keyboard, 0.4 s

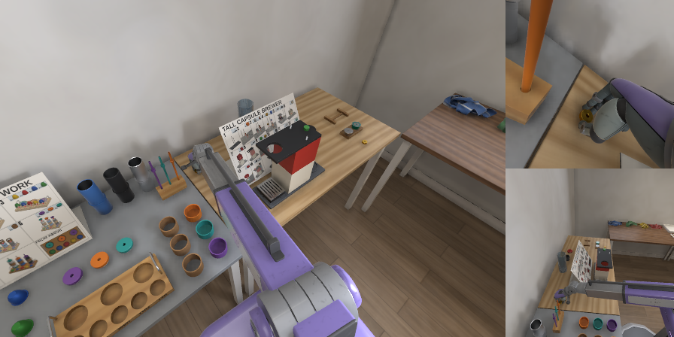R -267 877 762, 0 100 0, -53 0 85, 19, tips 15 28 122, 24 62 123, 6 62 123, -8 28 67, -16 30 58. Base. Camera 894, 0 75 66, 100 0 0

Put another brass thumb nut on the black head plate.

> a4 r67 s6 q1 x15 ring 0 0 -1 little 0 1 -1
